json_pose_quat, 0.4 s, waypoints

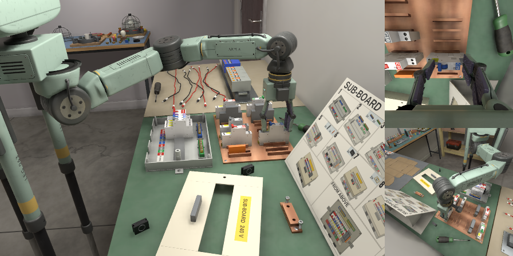R 842 29 75, 0 0 -100, 100 0 0, 62. Base. Camera 587 -812 527, -1 88 -47, 100 -3 -6
{"arm": {"position": [0.842, 0.029, 0.075], "rotation": [0.001, -0.706, -0.708, 0.001], "gripper": 0.062}, "base": [0.000, 0.000, 0.000]}

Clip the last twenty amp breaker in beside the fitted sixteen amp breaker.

{"arm": {"rotation": [-0.001, -0.705, -0.710, 0.001], "gripper": 0.022}, "base": [0.001, 0.000, 0.000]}
